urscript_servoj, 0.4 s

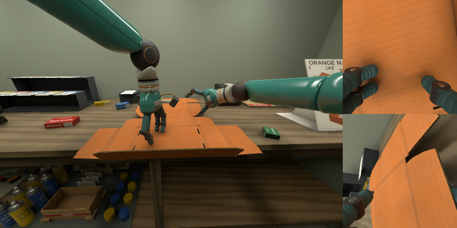R joints 68 32 -42 39 120 -32 90, 761 -129 884, 66 65 -38, -3 -49 -87, 66, tips 0 -42 145, 12 41 146, -12 41 146. L joints 109 31 -111 75 111 -55 38, 533 36 847, 4 -5 -100, -94 35 -6, 52, tips 0 35 146, 12 -34 147, -12 -34 146. Torso joints 469. Base. Head -2 23. Camera 200 -4 1056, 92 -4 -38, -4 -100 0
servoj([1.1831, 0.5509, -0.7327, 0.6796, 2.0914, -0.5663, 1.5762]) # right
rq_move(122) # right
set_thumb([0.000, -0.042, 0.145]) # right
set_index([0.012, 0.041, 0.146]) # right
set_middle([-0.012, 0.041, 0.146]) # right
servoj([1.8992, 0.5394, -1.9404, 1.3142, 1.9431, -0.9610, 0.6579]) # left
rq_move(150) # left
set_thumb([0.000, 0.035, 0.146]) # left
set_index([0.012, -0.034, 0.147]) # left
set_middle([-0.012, -0.034, 0.146]) # left
set_torso([0.469])
set_base([0.000, 0.000, 0.0000])
set_head([-0.0413, 0.3933])

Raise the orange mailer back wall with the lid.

servoj([1.1833, 0.5498, -0.7332, 0.6763, 2.0913, -0.5669, 1.5751]) # right
rq_move(123) # right
set_index([0.012, 0.041, 0.147]) # right
servoj([1.8855, 0.5300, -1.9442, 1.3051, 1.9316, -0.9508, 0.6635]) # left
rq_move(147) # left
set_thumb([0.000, 0.036, 0.146]) # left
set_index([0.012, -0.035, 0.147]) # left
set_middle([-0.012, -0.034, 0.147]) # left
